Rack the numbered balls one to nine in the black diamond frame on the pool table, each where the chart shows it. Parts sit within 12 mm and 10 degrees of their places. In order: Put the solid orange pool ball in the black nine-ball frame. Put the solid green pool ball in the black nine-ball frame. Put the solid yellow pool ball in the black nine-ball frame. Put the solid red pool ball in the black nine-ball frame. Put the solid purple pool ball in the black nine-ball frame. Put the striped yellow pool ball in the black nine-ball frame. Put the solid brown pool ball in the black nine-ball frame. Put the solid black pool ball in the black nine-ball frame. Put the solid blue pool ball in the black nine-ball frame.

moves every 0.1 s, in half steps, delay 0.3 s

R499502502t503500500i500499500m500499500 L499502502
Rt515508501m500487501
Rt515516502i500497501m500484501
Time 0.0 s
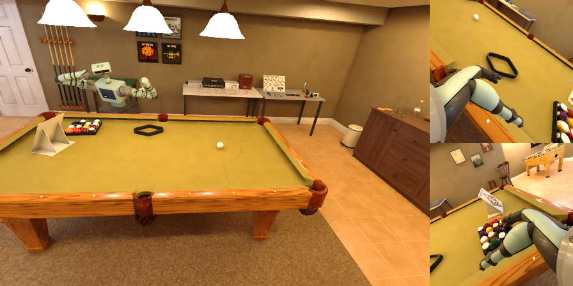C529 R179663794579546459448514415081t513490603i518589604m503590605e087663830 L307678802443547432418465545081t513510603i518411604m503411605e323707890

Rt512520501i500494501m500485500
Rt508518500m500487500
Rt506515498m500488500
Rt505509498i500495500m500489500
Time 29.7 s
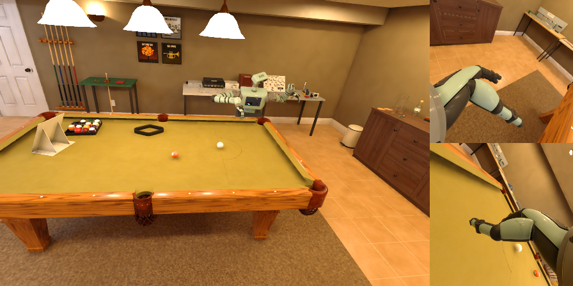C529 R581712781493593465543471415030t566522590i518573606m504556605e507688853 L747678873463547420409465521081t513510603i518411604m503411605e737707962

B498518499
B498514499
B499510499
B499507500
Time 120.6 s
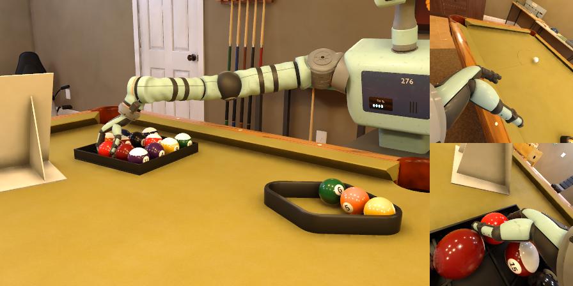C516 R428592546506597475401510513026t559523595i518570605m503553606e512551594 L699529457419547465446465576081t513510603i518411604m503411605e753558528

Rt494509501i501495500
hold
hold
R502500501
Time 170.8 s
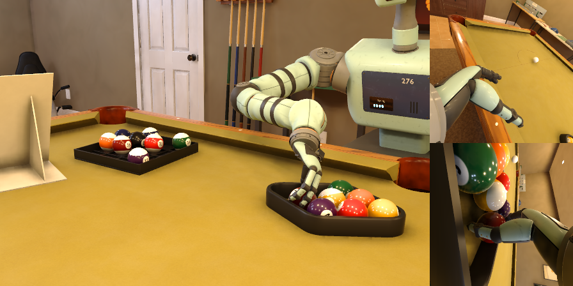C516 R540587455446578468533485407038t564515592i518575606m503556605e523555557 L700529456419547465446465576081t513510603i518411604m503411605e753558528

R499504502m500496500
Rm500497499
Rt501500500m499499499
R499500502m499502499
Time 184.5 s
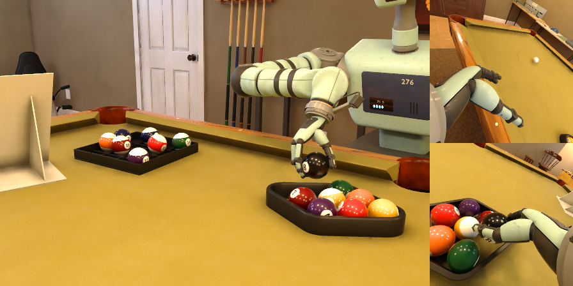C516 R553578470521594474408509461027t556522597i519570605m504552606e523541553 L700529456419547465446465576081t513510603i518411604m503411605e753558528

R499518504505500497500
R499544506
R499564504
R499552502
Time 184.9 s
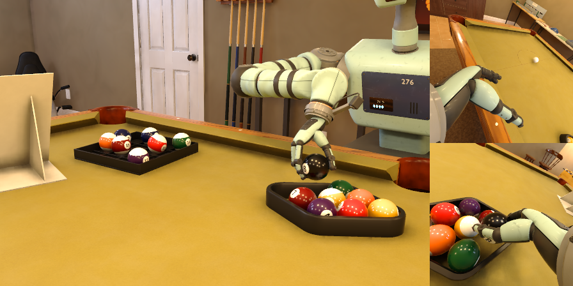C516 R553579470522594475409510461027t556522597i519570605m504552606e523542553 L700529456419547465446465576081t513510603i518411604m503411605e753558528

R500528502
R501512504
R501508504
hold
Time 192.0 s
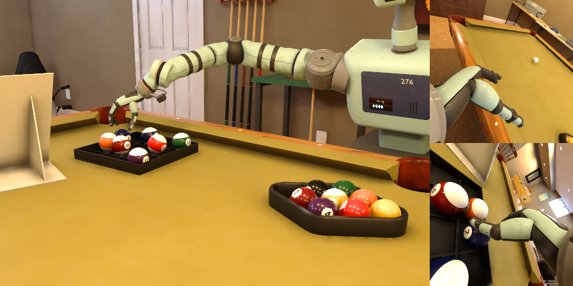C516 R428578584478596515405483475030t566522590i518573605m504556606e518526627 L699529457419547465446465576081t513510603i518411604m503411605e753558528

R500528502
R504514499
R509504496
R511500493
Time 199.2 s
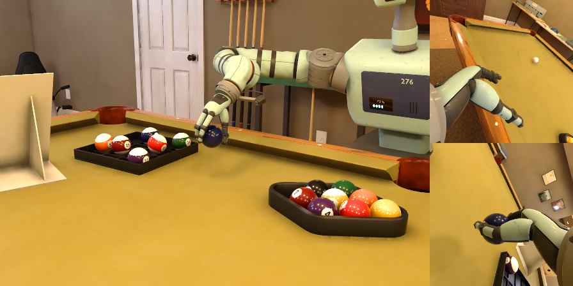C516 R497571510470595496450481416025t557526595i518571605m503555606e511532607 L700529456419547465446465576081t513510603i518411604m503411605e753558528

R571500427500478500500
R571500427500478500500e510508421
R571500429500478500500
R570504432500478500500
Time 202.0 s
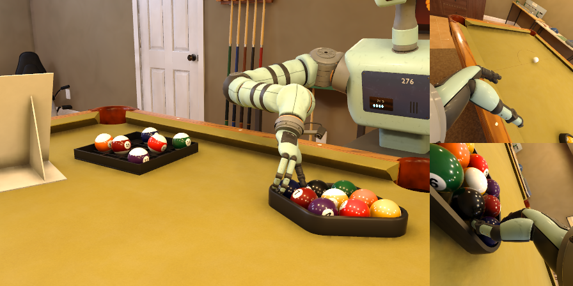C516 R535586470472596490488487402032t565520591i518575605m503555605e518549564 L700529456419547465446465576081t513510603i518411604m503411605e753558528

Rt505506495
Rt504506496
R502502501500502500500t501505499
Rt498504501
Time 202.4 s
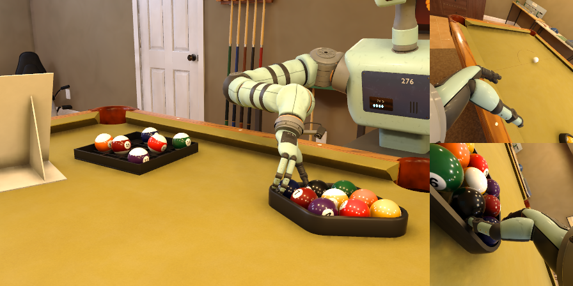C516 R535586470473596490488487402033t571519586i518573605m503555605e518548564 L700529456419547465446465576081t513510603i518411604m503411605e753558528

Rt498504501
R500498502t483495512m500515501
R502476501t448481520i500506500m500522501
R502450501t434470515i500511500m500521501
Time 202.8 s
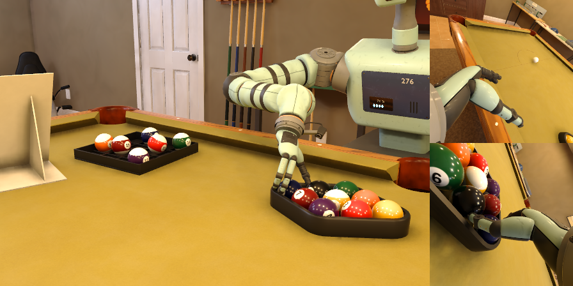C516 R535586470473596491488487402029t572523585i518573605m503555604e518548564 L700529456419547465446465576081t513510603i518411604m503411605e753558528

R502430510500496500500t456473506i500513500m500522500
R503418522500490500500t483483499m500516500e489444515
R504420540500484498500t499492499i500505500
R504430561499478496500i500503499
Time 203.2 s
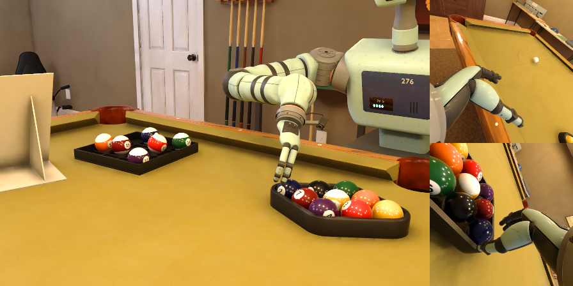C516 R536578470473596491488487402065t520501605i518581605m503576606e517545564 L700529456419547465446465576081t513510603i518411604m503411605e753558528

R507444579497474495500
R507458589499474494500
R506468591499474494500
R505470589499474494500
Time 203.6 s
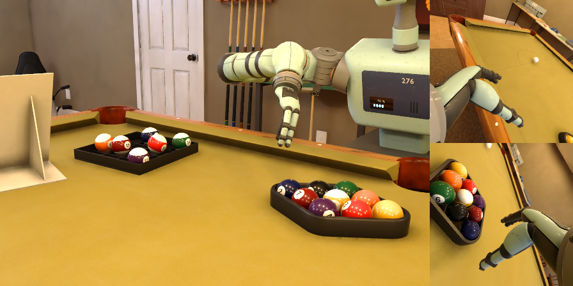C516 R537561480475596486502486401081t513489603i518587605m503590606e514535572 L700529456419547465446465576081t513510603i518411604m503411605e753558528

R506476577499478496500i500503499
R506484560501484496500
R504492534501490498500
hold
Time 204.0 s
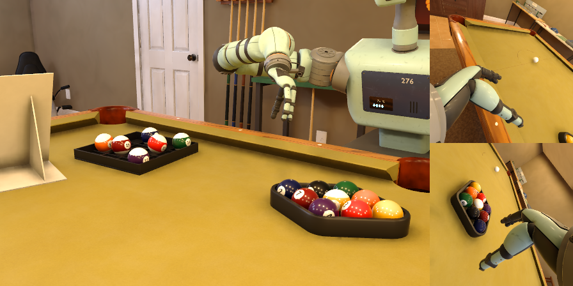C516 R539553499482596479520483404081t513489603i518586605m503590606e511530593 L700529456419547465446465577081t513510603i518411604m503411605e753558528

R499502502
hold
hold
hold
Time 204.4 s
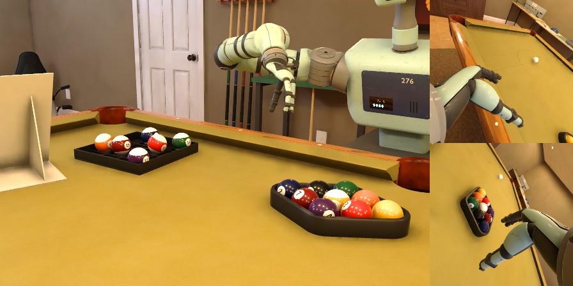C516 R539551504484596478526483405081t513489603i518588604m503590606e511528602 L700529456419547465446465576081t513510603i518411604m503411605e753558528

hold
hold
hold
hold
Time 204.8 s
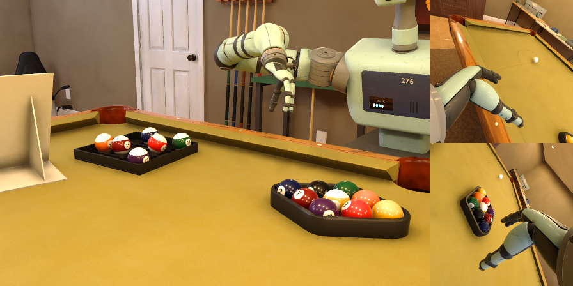C516 R539551505484596479526483405081t513489603i518589604m503590606e511528602 L700529456419547465446465576081t513510603i518411604m503411605e753558528

hold
hold
hold
hold
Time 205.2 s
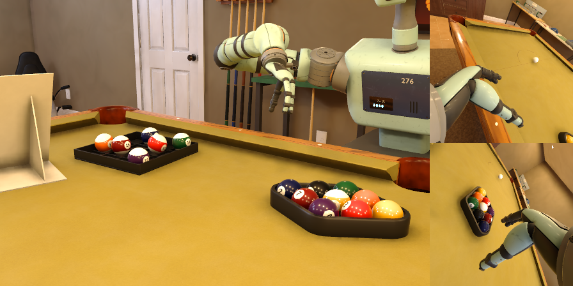C516 R539551505484596479526483405081t513489603i518589604m503590606e511528602 L700529456419547465446465576081t513510603i518411604m503411605e753558528

done
